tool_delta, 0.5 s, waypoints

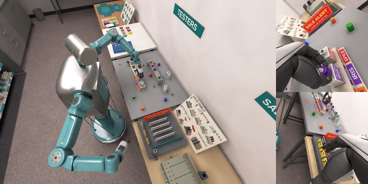R -116 926 166, 0 100 0, 43 0 91, 96, tips 15 -12 123, 21 106 124, 4 106 125. L -1 1017 897, 0 100 1, -53 -1 85, 19, tips 16 -30 124, 24 -63 125, 6 -63 125. Base. Camera 1114, -2 83 56, 100 2 0

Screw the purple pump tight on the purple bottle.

R500500500500500500500 L501499500500500580485t499484495i499507498m500507497
